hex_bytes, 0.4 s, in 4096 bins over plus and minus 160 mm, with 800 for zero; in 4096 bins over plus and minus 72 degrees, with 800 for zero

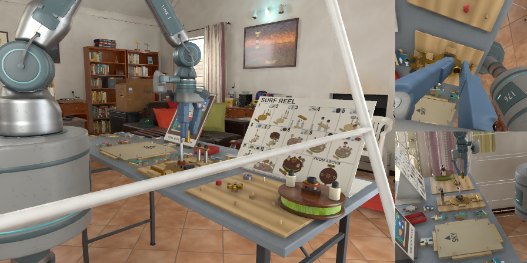R -38 159 917, -1 100 0, -75 -1 -66, 16. Base. Camera 1111, 0 16 99, 100 -1 0

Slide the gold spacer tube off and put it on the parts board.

BCA9B29D5800800800EF5800800800
